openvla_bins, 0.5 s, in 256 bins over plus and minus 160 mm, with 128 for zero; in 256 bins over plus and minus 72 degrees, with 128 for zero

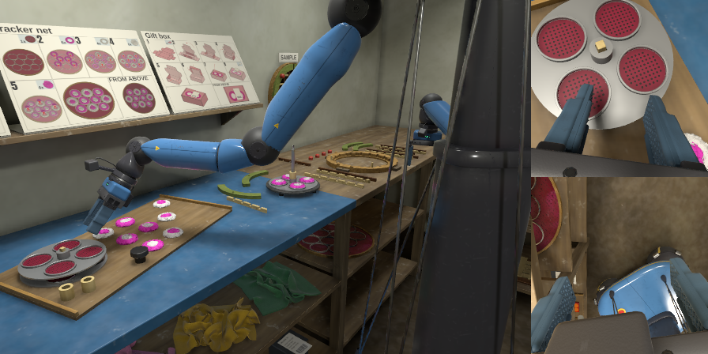R 601 -51 1407, 1 95 30, 91 12 -41, 94. L -438 122 940, -50 85 -15, -54 -18 82, 50. Base. Camera 1233, -1 -95 -30

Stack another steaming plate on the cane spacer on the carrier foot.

128 128 128 128 128 128 255 110 134 90 131 124 132 135 128 128 128
